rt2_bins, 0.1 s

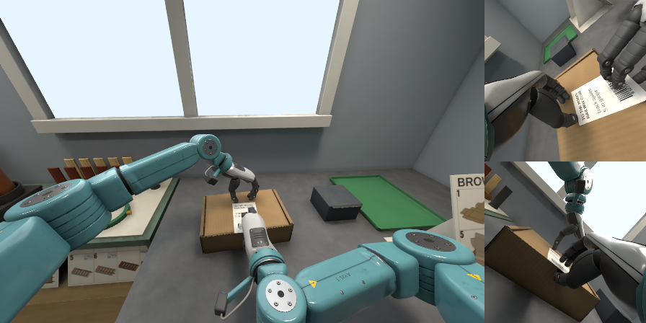R 516 -15 882, 64 8 -77, 76 8 64, 26, tips 15 27 124, 21 67 125, 4 67 125. L 633 -3 892, 0 0 -100, -33 94 0, 36, tips 14 -22 125, 21 -72 125, 4 -72 125. Base. Head 0 29. Camera 216 0 1257, 88 0 -48, 0 -100 0

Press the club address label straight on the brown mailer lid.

0 130 128 130 128 128 128 186 128 128 128 128 128 128 128 128 128 128 128 128 128 128 128 148 129 128 127 128 128 128 128 128 128 128 128 128 128 128
